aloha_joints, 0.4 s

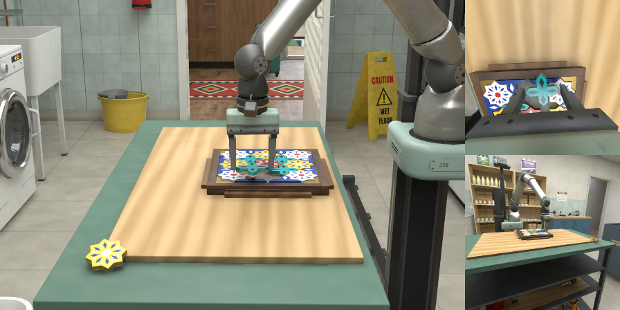R joints 71 34 6 103 -5 43 -64, 251 -474 73, 1 0 -100, 4 -100 0, 71. Torso joints 510. Camera 1588 -478 529, -95 -3 -31, -3 100 -1
[1.241, 0.600, 0.112, 1.792, -0.085, 0.753, -1.125, 0.65, 0.510]

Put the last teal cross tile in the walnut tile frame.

[1.329, 0.577, 0.094, 1.854, -0.074, 0.714, -1.192, 0.56, 0.510]
